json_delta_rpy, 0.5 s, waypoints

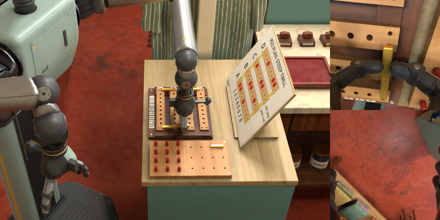R 421 -383 282, 0 0 -100, 0 100 0, 126, tips 0 -75 145, 23 74 147, 0 74 147, -23 74 147. L 497 222 27, -4 6 -100, 46 -88 -7, 6, tips 0 14 129, 23 -87 140, 0 -9 131, -23 -90 139. Base. Camera 1007 -999 1300, -32 67 -67, 90 44 1

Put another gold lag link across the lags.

{"right": {"position": {"x": 0.0, "y": 0.2, "z": 0.0}, "thumb": {"thumb_x": 0.0, "thumb_y": 0.1, "thumb_z": 0.0}, "index": {"index_x": 0.0, "index_y": -0.1, "index_z": 0.0}, "middle": {"middle_x": 0.0, "middle_y": -0.1, "middle_z": 0.0}, "ring": {"ring_x": 0.0, "ring_y": -0.1, "ring_z": 0.0}}, "left": {"position": {"x": 0.1, "y": -0.2, "z": -7.6}, "grip": 0.03, "thumb": {"thumb_x": 0.0, "thumb_y": 0.0, "thumb_z": -0.5}, "index": {"index_x": 0.0, "index_y": 0.4, "index_z": 0.2}, "middle": {"middle_x": 0.0, "middle_y": 0.0, "middle_z": -0.5}, "ring": {"ring_x": 0.0, "ring_y": -1.1, "ring_z": -0.5}}}
